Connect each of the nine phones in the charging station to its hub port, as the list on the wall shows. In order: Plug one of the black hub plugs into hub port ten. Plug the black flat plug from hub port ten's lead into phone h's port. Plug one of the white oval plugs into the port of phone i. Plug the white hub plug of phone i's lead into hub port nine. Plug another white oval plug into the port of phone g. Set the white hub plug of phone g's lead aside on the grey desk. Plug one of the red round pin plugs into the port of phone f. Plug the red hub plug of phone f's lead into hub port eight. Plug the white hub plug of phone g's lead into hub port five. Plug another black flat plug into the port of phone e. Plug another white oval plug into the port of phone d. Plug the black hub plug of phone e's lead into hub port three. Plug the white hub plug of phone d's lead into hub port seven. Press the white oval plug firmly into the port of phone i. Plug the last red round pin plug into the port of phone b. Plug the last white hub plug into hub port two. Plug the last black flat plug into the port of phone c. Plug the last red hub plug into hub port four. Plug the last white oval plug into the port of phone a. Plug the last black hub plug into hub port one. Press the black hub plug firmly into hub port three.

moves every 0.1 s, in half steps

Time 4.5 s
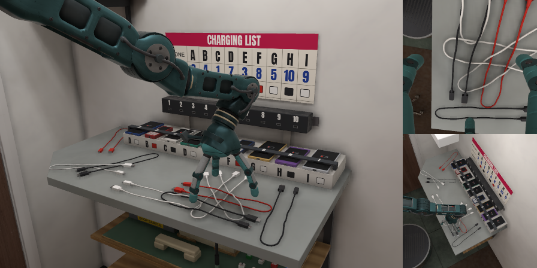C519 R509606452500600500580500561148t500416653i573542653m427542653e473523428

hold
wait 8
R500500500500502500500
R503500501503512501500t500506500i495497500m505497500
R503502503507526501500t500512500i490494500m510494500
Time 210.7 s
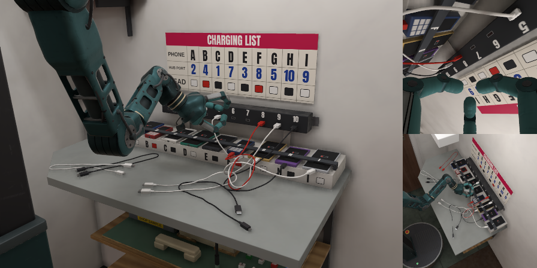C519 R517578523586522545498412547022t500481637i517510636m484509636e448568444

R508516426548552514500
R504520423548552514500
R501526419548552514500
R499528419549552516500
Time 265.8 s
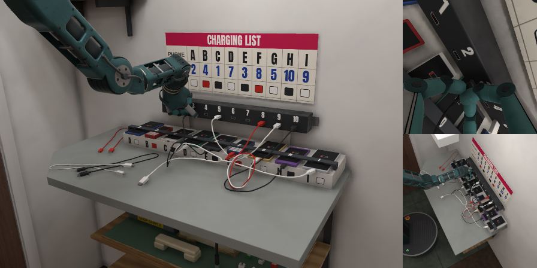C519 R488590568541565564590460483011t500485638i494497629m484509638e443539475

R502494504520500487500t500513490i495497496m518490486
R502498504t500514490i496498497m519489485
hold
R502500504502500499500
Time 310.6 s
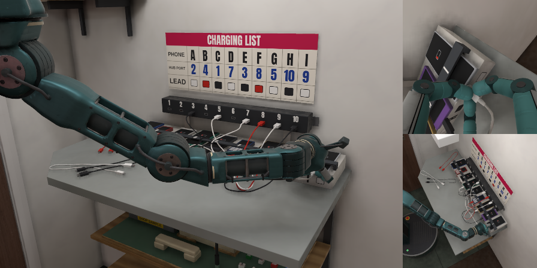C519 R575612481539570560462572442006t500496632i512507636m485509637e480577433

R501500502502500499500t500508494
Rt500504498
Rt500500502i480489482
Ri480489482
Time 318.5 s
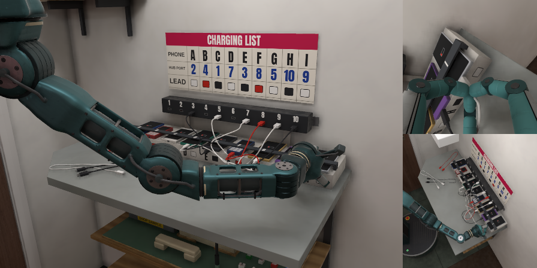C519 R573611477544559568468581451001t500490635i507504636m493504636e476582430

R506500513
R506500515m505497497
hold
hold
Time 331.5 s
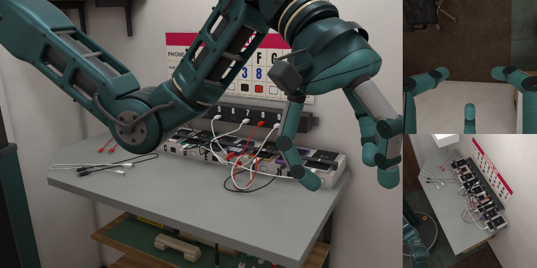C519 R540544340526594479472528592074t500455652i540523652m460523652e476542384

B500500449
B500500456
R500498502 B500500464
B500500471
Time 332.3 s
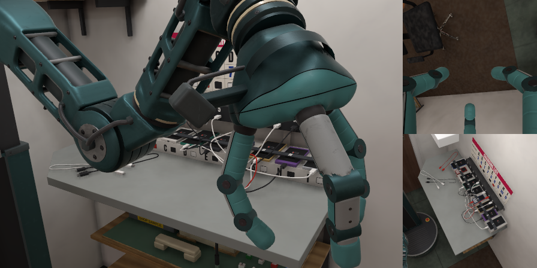C519 R522544313521594474492528596074t500455652i540523652m460523652e469542370

B481500501
B468500501
B456500500
B447500500
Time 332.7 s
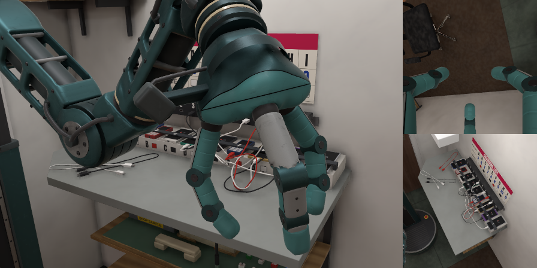C519 R515545318521595475491528596074t500455652i540523652m460523652e458542377

B441500500
R498498500 B437500500
B437500500
B439500500
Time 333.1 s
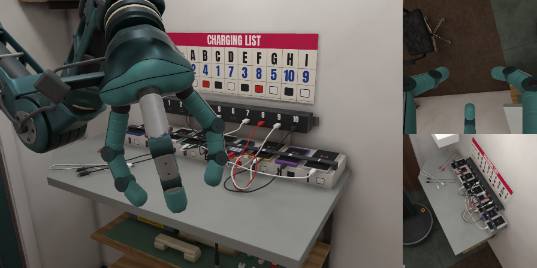C519 R488544335521594474492528596074t500455652i540523652m460523652e436542391

B444500500
B451500500
B462500500
R506504498500500500500 B473500500
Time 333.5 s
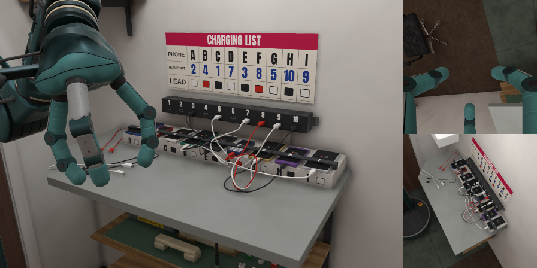C519 R470544347522594474492528596074t500455652i540523652m460523652e418542403

B486500500
B496500503
B501500509
B501500519
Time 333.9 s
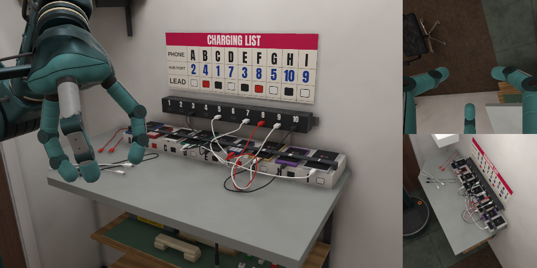C519 R469544349522594474491528595074t500455652i540523652m460523652e415542406

B500500528
R498496506 B500500537
B500500544
B500500552
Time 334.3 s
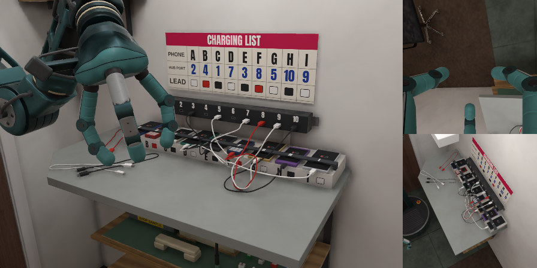C519 R479544364524594477481528594074t500455652i540523652m460523652e420542414

B500500559
R502502500 B500500565
B500500570
B500500575
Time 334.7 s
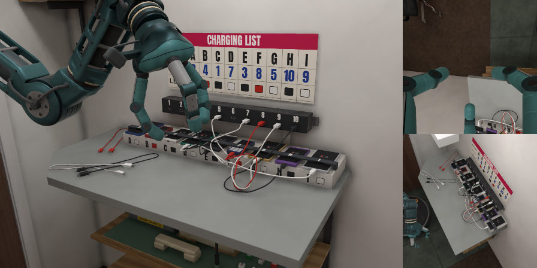C519 R492544387528594481465528590074t500455652i540523652m460523652e426542429

B500500578
B500500580
B500500582
R500500500 B500500582
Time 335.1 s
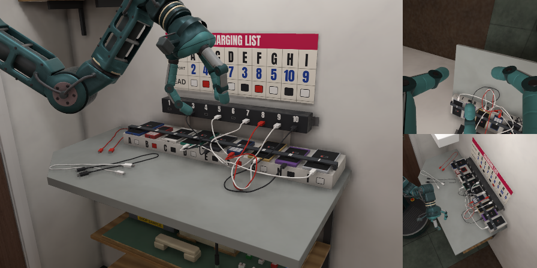C519 R503544430532594489443528577074t500455652i540523652m460523652e429542450

B500500581
B500500579
B500500576
B500500572
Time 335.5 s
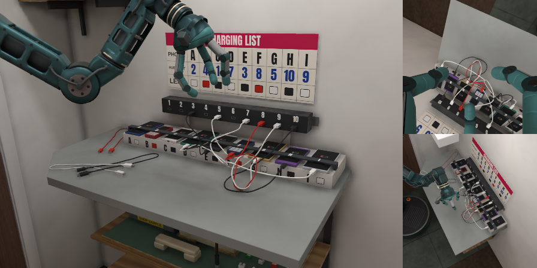C519 R504544469533594497426528561074t500455652i540523652m460523652e426542471

B500500568
B500500561
B500500555
R502500499 B500500547
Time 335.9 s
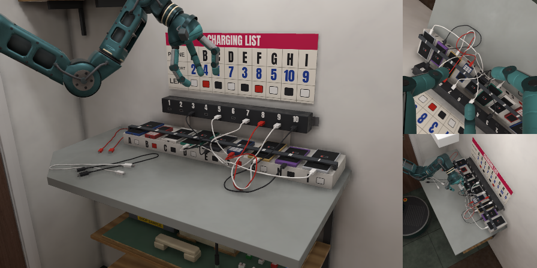C519 R498544499533594503416528546074t500455652i540523652m460523652e421542487

B500500540
R500498497 B500500531
B500500522
R501500497 B500500513
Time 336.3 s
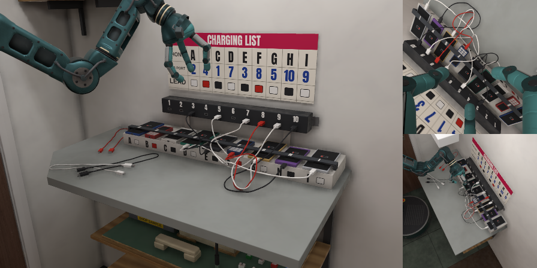C519 R492544515533594507412528538074t500455652i540523652m460523652e417542495

R502500496
hold
hold
hold
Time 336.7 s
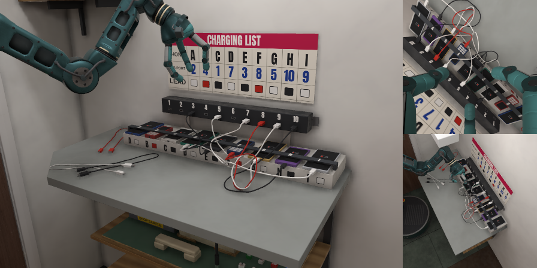C519 R492544515533594507411528537074t500455652i540523652m460523652e417542495

hold
hold
E488501
E461502
E427504
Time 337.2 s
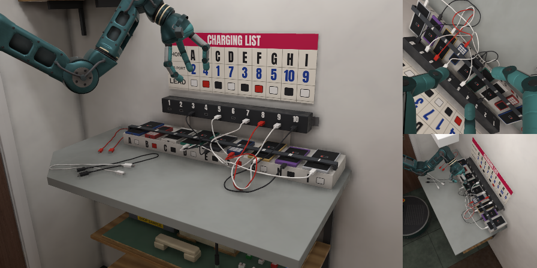C519 R492544515533594507412528537074t500455652i540523652m460523652e417542495

E401506
E393507
E406506
E436504
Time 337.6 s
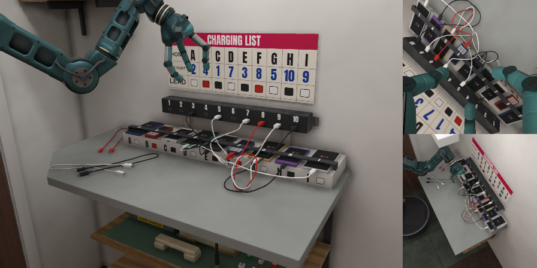C519 R492544515533594507412528537074t500455652i540523652m460523652e417542495

hold
hold
hold
hold
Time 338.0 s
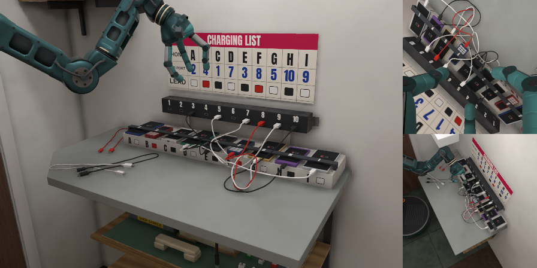C519 R492544515533594507412528537074t500455652i540523652m460523652e417542495

hold
hold
R484514511497496503500t500502498i499499500m501499500
R465528524490492507500t500507492i494496493m506497493
R445544541484486511500t500511487i490494486m510494486
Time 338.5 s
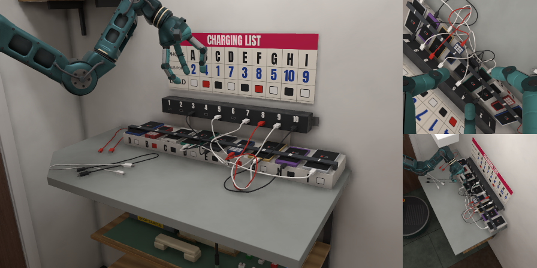C519 R489547518530595505410527534070t500458650i538522651m462522651e415543496

R428558554481482513500t500512487i489494485m511494485
R419568561478480515500t500510491i491495490m510494490
R417570560477478514500t500506496i491495496m510495496
R413570560477476514500i491495499m509495499
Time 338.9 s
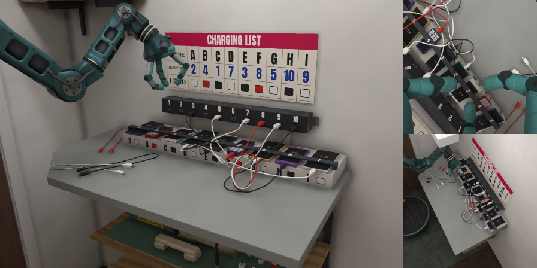C519 R472561530521598493404522516040t500472637i525514637m475514637e404550502

R413570558478478515500t500502500i495497500m504497500
R411570559478478515500t500505500i496497500m504498500
R409568558478476515500t500506500i497498500m503498500
R407566558478476515500t500505500
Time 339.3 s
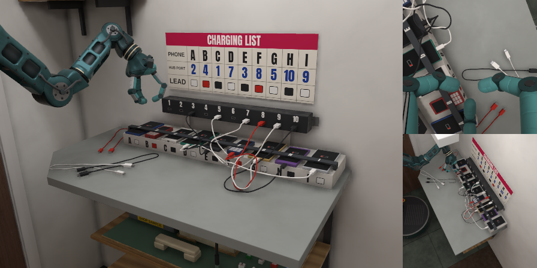C519 R452576542513597479401513495028t500476636i519511637m481511636e392554506

R407562558480476515500t500504500
R405562557480474515500t500500499i498499499m502499499
R403562556478474516500t500503498i494496497m506497497
R403562556479474517500t500500499i499499500m501499500
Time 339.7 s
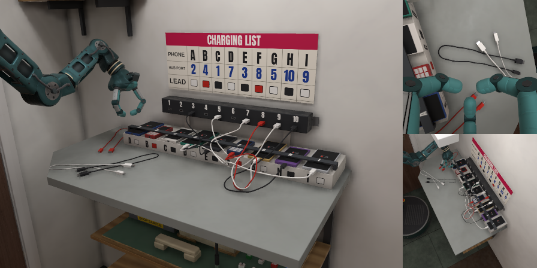C519 R431590554508593465403499475021t500479636i516509636m484509636e382554512

R404560559482474516500t500503499i496498498m504498498
R404560559485472515500t500501502i503502502m497502502
R406558555485472515500
R414550547487474514500
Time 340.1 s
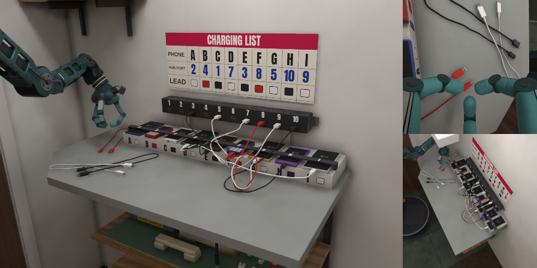C519 R410603566506588453411483457020t500481636i515509636m485509636e374548521

R426542540492476514500
R444532528496482509500
R461522520499488506500
R478512510500494504500
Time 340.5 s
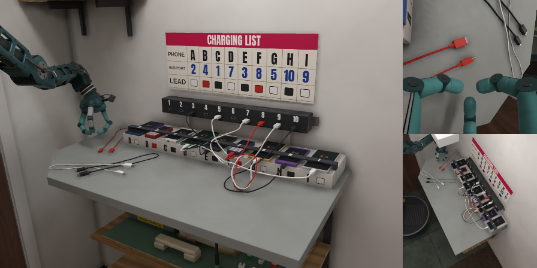C519 R397610572507586450419475446022t500481637i517510637m483510637e369542528

hold
hold
hold
R502498501505512502500
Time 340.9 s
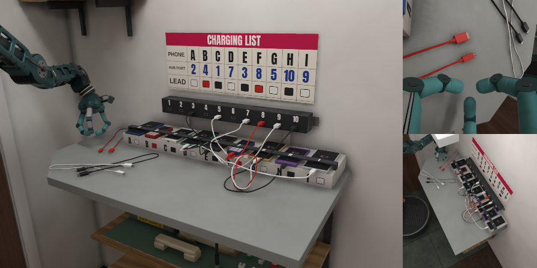C519 R396611573506586450420474446022t500481637i517510637m483510637e369542528

R502498501511526505500
R501500498518542510500
R502500496521554511500
R500500496523562512500
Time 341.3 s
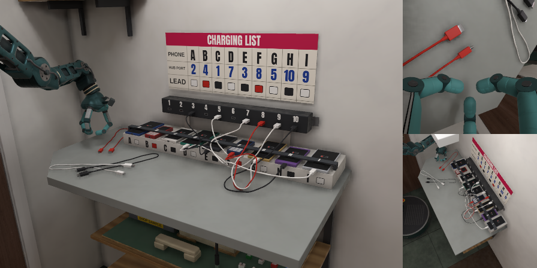C519 R396611573491591459411475463022t500481637i517510637m483510637e373544525

R499498497523564512500
R497498497523566512500
R497498497523566512500
R497498497521566511500
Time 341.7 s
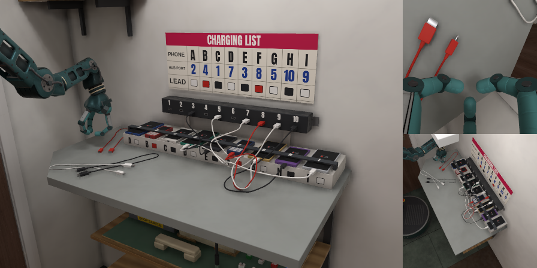C519 R395610573467594491406468509022t500481637i517510637m483510637e377551518

R499498497520566513500
R499496497520566513500
R499496497520568513500
R499496497520566515500
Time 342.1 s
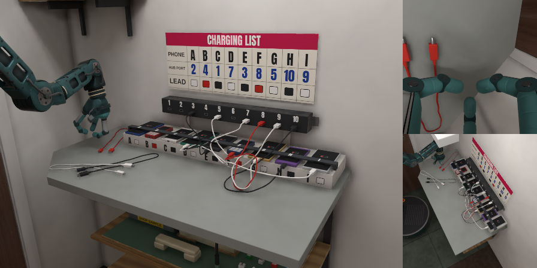C519 R394610574462589524424455547022t500481637i517510637m483510637e378559508

R499498497519566517500
R501498498517566516500
R501498498517566516500
R501498498518566519500
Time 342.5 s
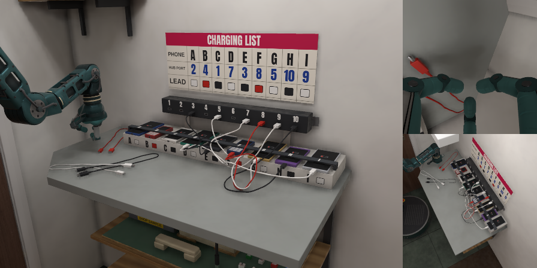C519 R394609574472580553460440570022t500481637i517510637m483510637e376565498

R500498496517566521500
R500498496516566522500
R499498497516566522500
R500498496517566525500
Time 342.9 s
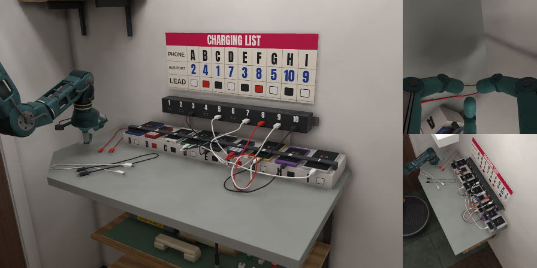C519 R395608574492569572507428569022t500481637i517510637m483510637e372570487

R498498495517564527500
R500498496516562529500
R500498496515562531500
R501498494513562534500
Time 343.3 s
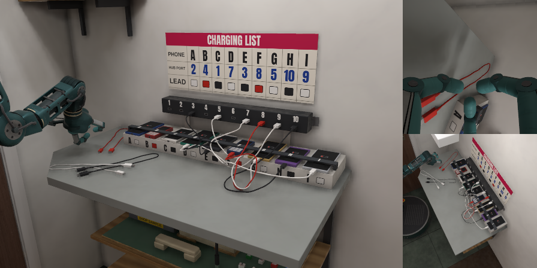C519 R395607573512561578546427550022t500481637i517510637m483510637e367572478

R501498492513562536500
R503498493511560535500
R503498493511560535500
R504498491512560538500
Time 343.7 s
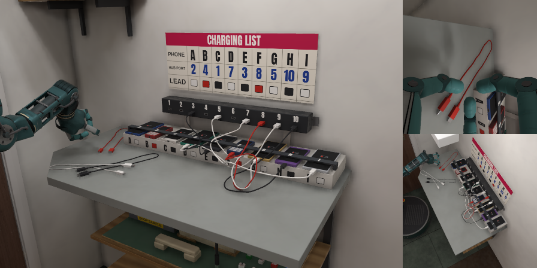C519 R396607572534561572582443509022t500481637i517510637m483510637e364574473

R504498491511558540500
R506498492508556541500
R508498492508556541500
R508498492509556543500
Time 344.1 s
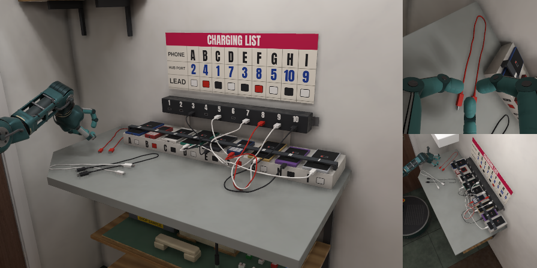C519 R398606569543568559590471468022t500481637i517510637m483510637e362574470

R505498493508554541500
R505500493507544534500
R504500495506532527500
R504500495505528524500
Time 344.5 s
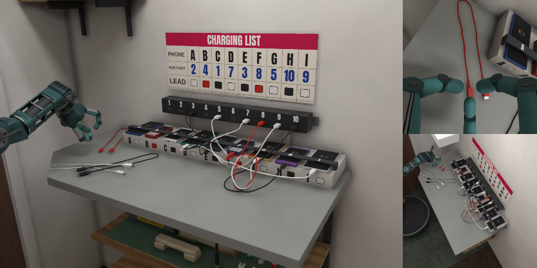C519 R399606568542576549580494440022t500481637i517510637m483510637e362574470

R505500498506528522500
R506502496504526521500
R504502495504526521500
R503500497506526522500
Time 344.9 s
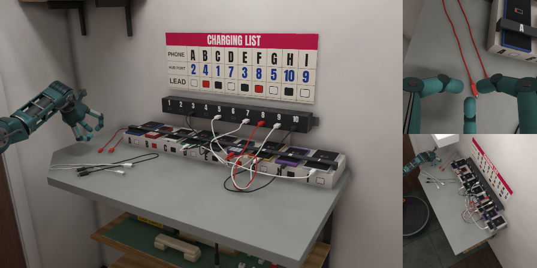C519 R400607567538582543563511424022t500481637i517510637m483510637e362574470

R503502497506526522500
R504502495505526524500
R505504493505526524500
R506504496506526522500
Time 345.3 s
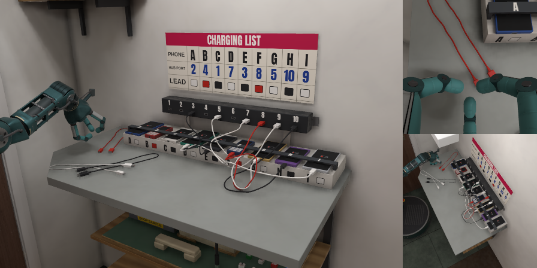C519 R400607566531587540544524413022t500481637i517510637m483510637e362574469

R506506496506526522500
R504506495506526522500
R504506495506526522500
R504506495505522518500
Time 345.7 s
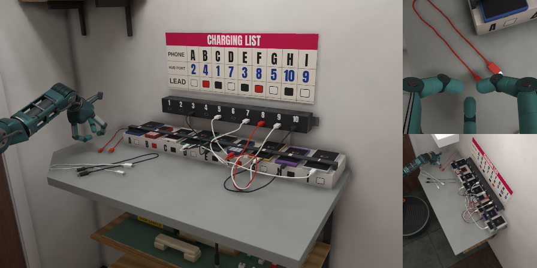C519 R401609565524589538524532409022t500481637i517510637m483510637e362574469

R504506495503516512500
R503504497503512512500
R503504497503512512500
R503506497503516512500
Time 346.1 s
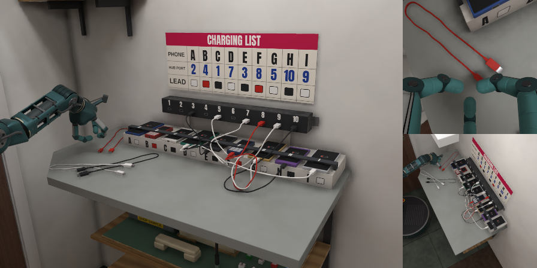C519 R402610564518591538508537408022t500481637i517510637m483510637e362574468

R502508496504518515500
R502510496504518517500
R503510497504518517500
R503508497506518516500
